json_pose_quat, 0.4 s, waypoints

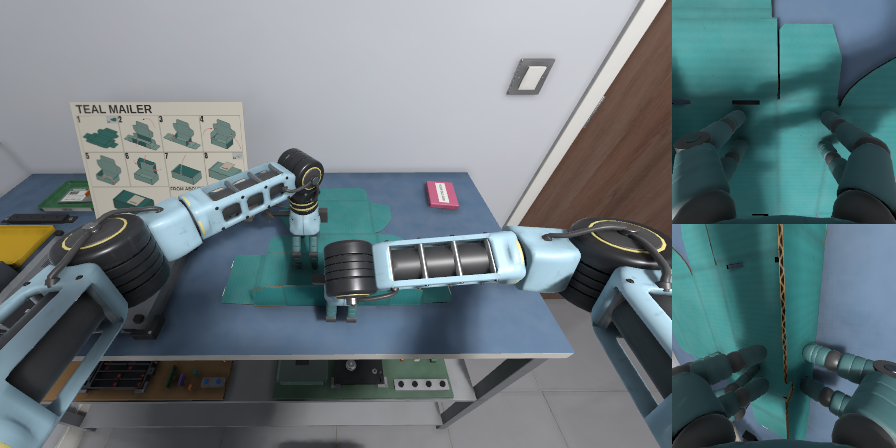R 444 -9 885, 45 4 -89, -89 2 -45, 30, tips 19 -22 109, 19 24 110, -19 23 109, -19 -23 109. L 566 67 866, 0 0 -100, 100 0 0, 78, tips 19 46 131, 19 -48 131, -19 -50 131, -19 47 131. Base. Head 0 45. Camera 130 0 1380, 71 0 -71, 0 -100 0
{"right": {"position": [0.444, -0.009, 0.885], "rotation": [0.180, -0.684, 0.691, -0.148], "gripper": 0.030, "thumb": [0.019, -0.022, 0.109], "index": [0.019, 0.024, 0.110], "middle": [-0.019, 0.023, 0.109], "ring": [-0.019, -0.023, 0.109]}, "left": {"position": [0.566, 0.067, 0.866], "rotation": [0.001, -0.706, -0.708, -0.002], "gripper": 0.078, "thumb": [0.019, 0.046, 0.131], "index": [0.019, -0.048, 0.131], "middle": [-0.019, -0.050, 0.131], "ring": [-0.019, 0.047, 0.131]}, "base": [0.000, 0.000, 0.000], "head": [-0.001, 0.784]}

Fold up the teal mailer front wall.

{"right": {"position": [0.478, -0.049, 0.886], "rotation": [0.215, -0.674, 0.704, -0.058], "gripper": 0.032, "index": [0.019, 0.026, 0.111], "middle": [-0.019, 0.023, 0.110], "ring": [-0.019, -0.022, 0.110]}, "left": {"position": [0.565, 0.067, 0.853], "rotation": [-0.001, -0.708, -0.707, -0.001], "gripper": 0.089, "thumb": [0.019, 0.049, 0.131], "index": [0.019, -0.056, 0.130], "middle": [-0.019, -0.049, 0.131], "ring": [-0.019, 0.048, 0.132]}, "head": [-0.003, 0.783]}
